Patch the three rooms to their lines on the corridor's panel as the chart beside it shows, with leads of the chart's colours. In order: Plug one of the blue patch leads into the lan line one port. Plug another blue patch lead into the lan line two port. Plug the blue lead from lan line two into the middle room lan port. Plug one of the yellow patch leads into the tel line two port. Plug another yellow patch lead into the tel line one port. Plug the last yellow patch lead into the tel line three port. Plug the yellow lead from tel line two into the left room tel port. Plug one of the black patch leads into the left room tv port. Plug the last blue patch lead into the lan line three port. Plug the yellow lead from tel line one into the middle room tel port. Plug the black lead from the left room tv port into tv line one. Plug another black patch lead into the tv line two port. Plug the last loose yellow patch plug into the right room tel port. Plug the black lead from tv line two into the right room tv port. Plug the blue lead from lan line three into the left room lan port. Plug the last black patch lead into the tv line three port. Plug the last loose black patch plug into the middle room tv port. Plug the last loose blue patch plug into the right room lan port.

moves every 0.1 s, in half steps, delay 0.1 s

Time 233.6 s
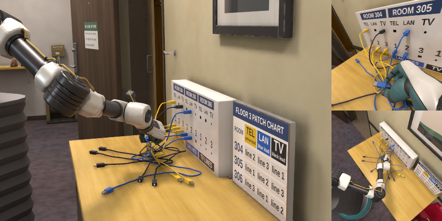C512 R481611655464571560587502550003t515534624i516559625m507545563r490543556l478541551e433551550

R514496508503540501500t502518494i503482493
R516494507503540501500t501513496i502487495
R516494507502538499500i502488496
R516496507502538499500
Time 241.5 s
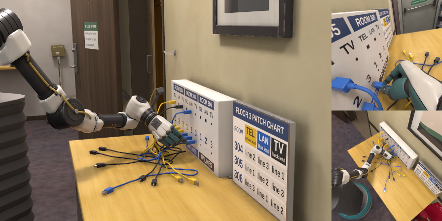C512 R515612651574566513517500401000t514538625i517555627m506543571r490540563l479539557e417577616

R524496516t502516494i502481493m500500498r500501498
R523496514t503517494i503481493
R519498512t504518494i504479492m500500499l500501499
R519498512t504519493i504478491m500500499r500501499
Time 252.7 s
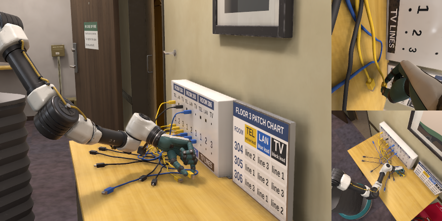C512 R516618590532561427591500541000t515536623i516557625m506544569r490540561l479539556e424567560

R496478509i505475488m500500497r500500497l500501498
hold
R499494503m500500497r500501497l500501498
hold
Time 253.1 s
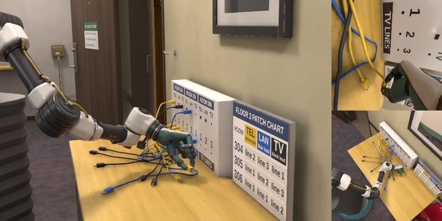C512 R516616591532561427591500540000t515536623i516557625m507544566r490540559l479540554e425567559

hold
Rt504525489m500501498r499501499l500501499
R496494505498498501500
R495488510497494502500
R492482517491490505500r500501499l500501499
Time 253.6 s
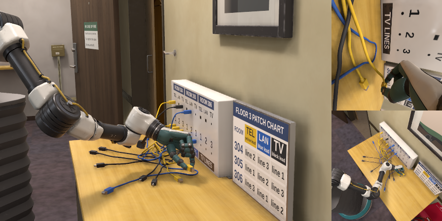C512 R516615591532560427591501541000t515536623i516557625m507545563r490542557l478541552e425567559

R488478526489484509500
R484476538486478511500
R480474548482474513500
R477474554478472514500
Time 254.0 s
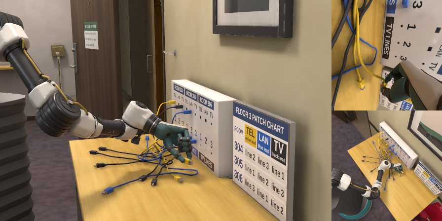C512 R514611597538556427585510552000t515536623i516557625m507545563r490542556l478542551e425566559

R477474559478472514500
R477474559480472513500
R479476558480472513500
R479476558480472513500
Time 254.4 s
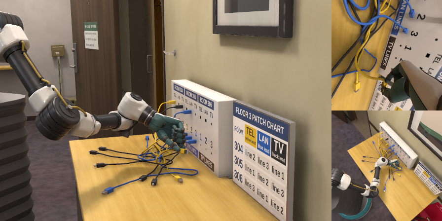C512 R510606608548549427571527565000t515536623i516557625m507545563r490542556l478542551e424570564

R479476558480472513500
R477476559478472514500
R479480558479472515500
R482478558479472515500
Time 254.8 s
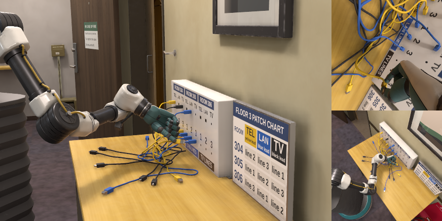C512 R506602620558544431554543572000t515536623i516557625m507545563r490542556l478542551e421575572

R483478555478472514500
R483478555478474514500
R483480555476474515500
R483482553473476514500
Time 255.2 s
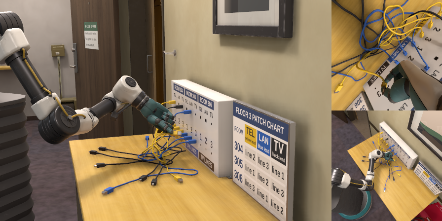C512 R503598632566540437535559573000t515536623i516557625m507545563r490542556l478542551e419579583

R485482552473476514500
R488482552473478514500
R489482551474478511500
R488484550473478510500
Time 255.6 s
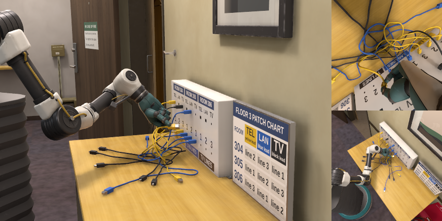C512 R501595643573535441516575565000t515536623i516557625m507545563r490542556l478542551e417581598

R487484548471478511500
R489484547470478509500
R490484548469480507500
R492486547470480505500
